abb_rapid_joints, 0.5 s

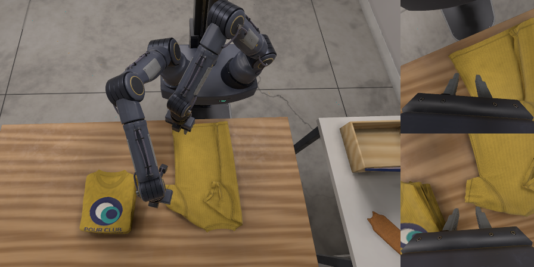R joints 9 55 15 61 -35 68 29, 619 -243 887, 0 0 -100, 26 97 0, 39. L joints -72 58 -29 93 16 50 13, 335 -148 894, 0 1 -100, 45 89 0, 39. Torso joints 509. Base. Camera 750 -150 1892, -36 8 -93, 7 100 6
T_ROB_R: MoveAbsJ [9.1,55.2,14.5,60.9,-34.8,68.4,28.6], vmax, fine, tool0;
T_ROB_R: g_MoveTo 39.0;
T_ROB_L: MoveAbsJ [-71.7,58.3,-28.8,93.3,15.5,49.8,13.1], vmax, fine, tool0;
T_ROB_L: g_MoveTo 38.8;
Set_torso [508.7];
Set_base [0.0,0.0,0.0];

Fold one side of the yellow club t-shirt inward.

T_ROB_L: MoveAbsJ [-77.0,61.7,-29.0,94.3,20.7,47.5,26.1], vmax, fine, tool0;
Set_base [0.1,0.0,0.0];
